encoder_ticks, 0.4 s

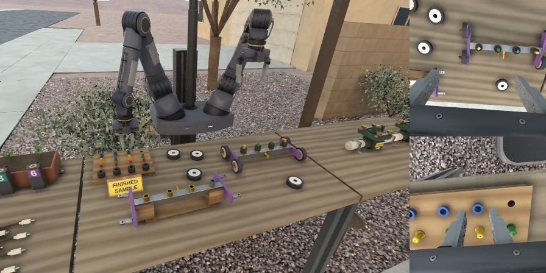R joints -1 20 -51 132 5 21 -51, 248 -395 67, 0 0 -100, -1 100 0, 32. L joints -28 19 1 75 -18 96 29, 430 113 408, 0 0 -100, 0 100 0, 110. Torso joints 592. Base. Camera 1260 -419 641, -82 34 -47, 35 93 6
2033,2275,1464,3545,2106,2283,1464,32,1728,2261,2059,2906,1845,3136,2376,110,592,0,0,2048

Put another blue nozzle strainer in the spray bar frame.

2073,2296,1504,3544,2129,2260,1447,32,1729,2262,2059,2905,1846,3136,2375,110,592,0,0,2048
